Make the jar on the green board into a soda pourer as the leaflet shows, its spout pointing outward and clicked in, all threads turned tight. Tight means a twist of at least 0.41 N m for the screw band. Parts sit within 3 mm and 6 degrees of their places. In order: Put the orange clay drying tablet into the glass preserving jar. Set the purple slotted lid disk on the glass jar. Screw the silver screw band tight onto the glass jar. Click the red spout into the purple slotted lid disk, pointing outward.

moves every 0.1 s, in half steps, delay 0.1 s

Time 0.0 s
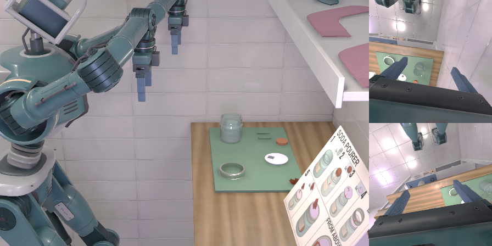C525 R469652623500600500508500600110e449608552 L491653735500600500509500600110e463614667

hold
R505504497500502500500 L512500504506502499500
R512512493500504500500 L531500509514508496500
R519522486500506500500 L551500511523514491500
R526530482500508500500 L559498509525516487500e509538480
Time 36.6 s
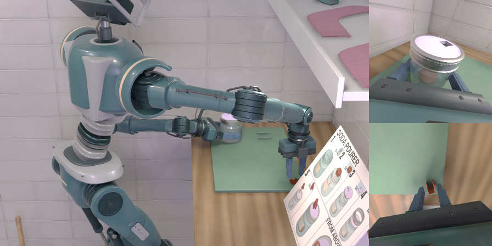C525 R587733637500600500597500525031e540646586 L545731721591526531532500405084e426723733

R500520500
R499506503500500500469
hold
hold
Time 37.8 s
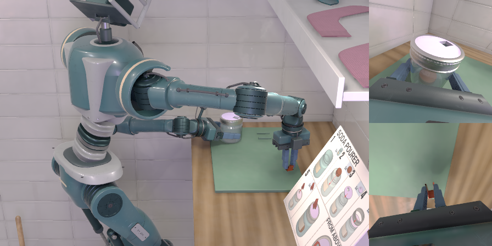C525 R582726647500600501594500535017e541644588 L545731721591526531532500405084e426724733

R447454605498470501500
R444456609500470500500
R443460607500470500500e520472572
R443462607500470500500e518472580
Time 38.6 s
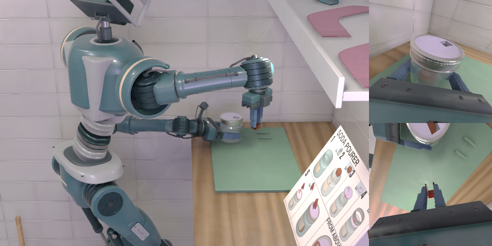C525 R559710692500600500570500572017e548635618 L545731721591526531532500405084e426723732

R446486608502470499500
R448496599502472499500
R462512572502480499500
R479522543500488500500
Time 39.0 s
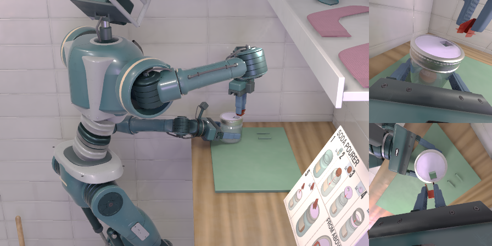C525 R548708713500600500553500585017e547634638 L545731721591526531532500405084e426723732

R491518517
R499506505
hold
hold
hold
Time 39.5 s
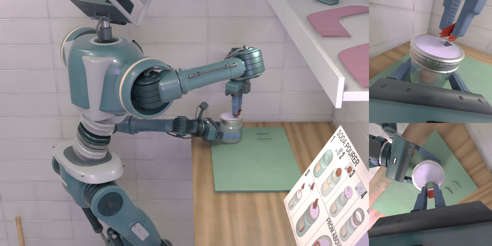C525 R546710717500600500551500586017e546636644 L545731721591526531532500405084e426723733

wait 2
R499504498491498505500
R499508498483498510500
R500510500478498513500
R501508502479498512500
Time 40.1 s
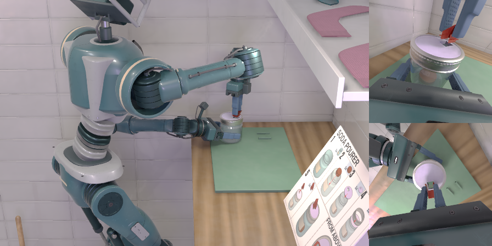C525 R546711716496600494550507586017e546637647 L545731721591526531532500405084e426723733

R503508501488500507500
R502508499
R503504501499500498500
R502502503501500497500
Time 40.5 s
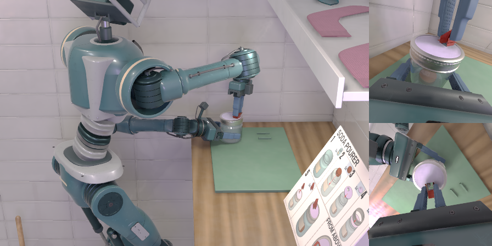C525 R546713716490598484549518585017e544640653 L545731721591526531532500405084e426723733

R502504503510500494500
R502504499519500489500
R501504497522500487500
R498506497517500490500
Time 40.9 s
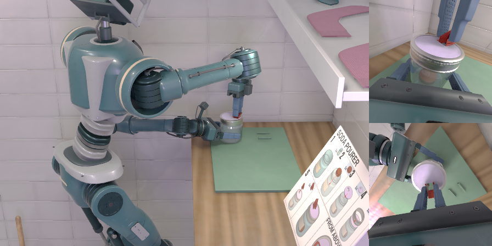C525 R546713717495599491549511586017e545639649 L545731721591526531532500405084e426723733

R498508497510500494500e505492481
R499512498e501498497
R499518498e499502503
R499522498e500510504
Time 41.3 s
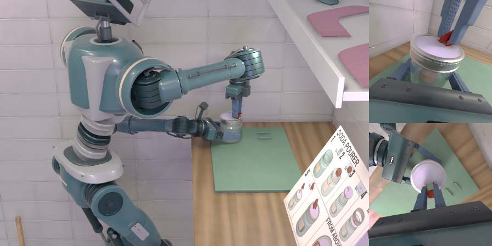C525 R546713716500600500549500587017e546637645 L545731721591526531532500405084e426723732

R499526498
R499528498
hold
hold
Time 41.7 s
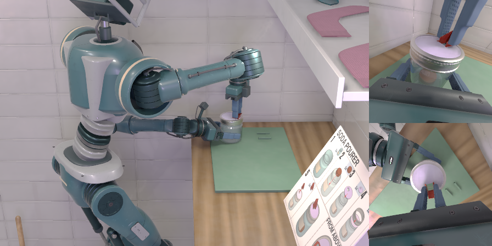C525 R546714717501600500549500587017e546637645 L545731721591526531532500405084e426723733

hold
R499510498
R499498498
R499494498
hold
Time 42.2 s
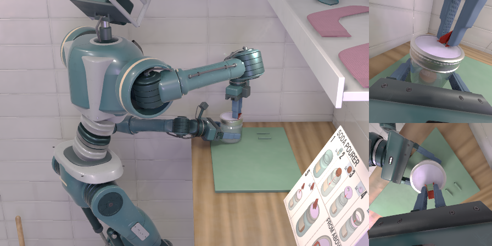C525 R546714717500600499549500587017e546637645 L545731721591526531532500405084e426723732

hold
hold
hold
R499498498499500503513 L500502500500500500514
hold
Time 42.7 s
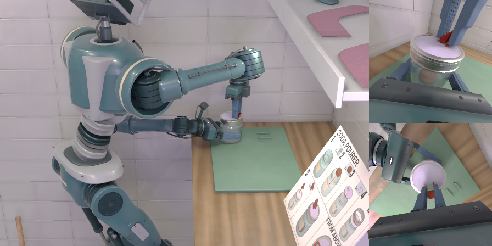C525 R546714716500600499549500587017e546637645 L545730721591526531532500405084e426723733

L500500500
R500500500
hold
hold
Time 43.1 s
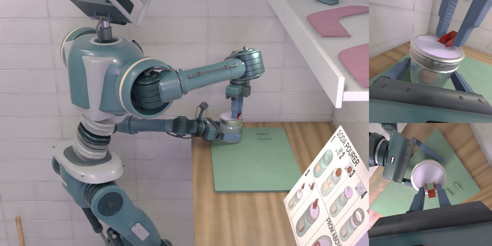C525 R546713716499600499549501587030e546637645 L545731721591526531532500405098e425723733

R500486500 L485500495500500500512
R500462500 L458498485
R493434492500500500540 L432494476
R482418478500500500540 L414486470e433508501
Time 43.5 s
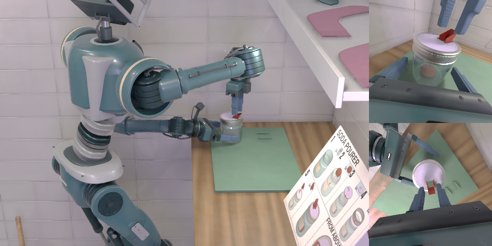C525 R546708716499600499549501587030e546635644 L539730719591526531532500405110e422724732

R472428465500500500540 L418478473e446502519
R469458460500500500540 L438470479e470498523
R476486468500500500540 L465474488e485498514
R489498486500500500533 L486488497
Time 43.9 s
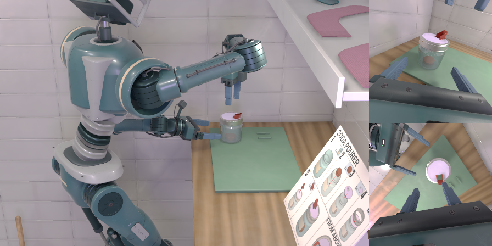C525 R541696709500600500549501587062e546628637 L524725714592526531532500405110e411725735

L497498499
hold
hold
hold
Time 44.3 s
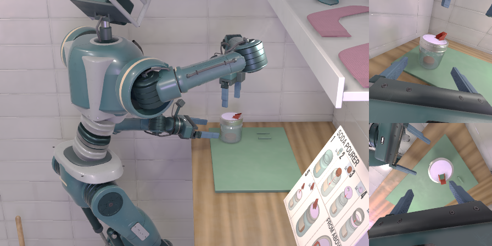C525 R540696709500600500549500587090e546627635 L523725713591526531532500405110e410725735

hold
hold
hold
hold
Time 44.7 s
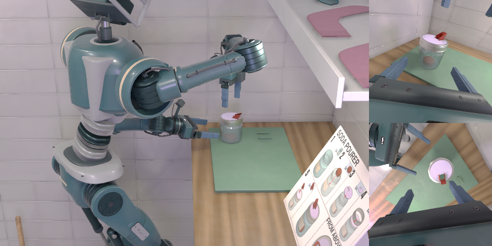C525 R540696708500600500549501587090e546627635 L523725713591526531532500405110e410725735

hold
hold
hold
hold
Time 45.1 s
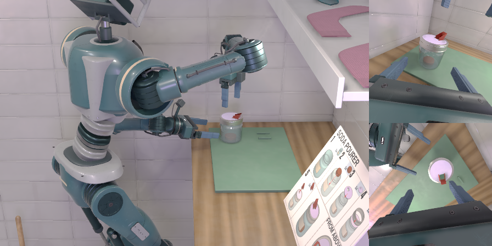C525 R540696708500600500549501587090e546627635 L523725713591526531532500405110e410725735

done
